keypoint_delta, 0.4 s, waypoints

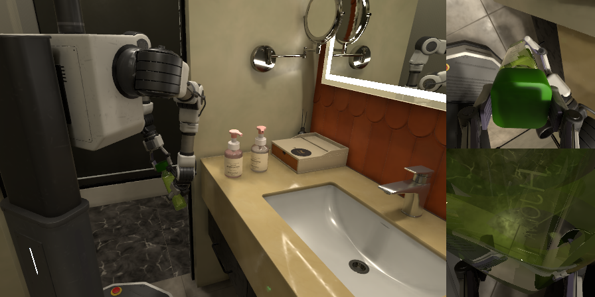R -215 690 1135, -30 81 50, 72 -15 68, 62. L -267 539 1155, 36 92 -18, 93 -37 -6, 58. Camera 1327, 0 37 93, 100 -1 0

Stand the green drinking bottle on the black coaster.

R500500500507498506493501493 L503510499493504507510495490
